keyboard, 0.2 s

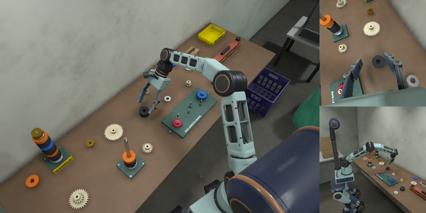R -63 978 731, -41 83 -37, -66 1 75, 78. Base. Camera 1071, 1 80 59, 100 -1 0

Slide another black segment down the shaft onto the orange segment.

> d3 f10 w17
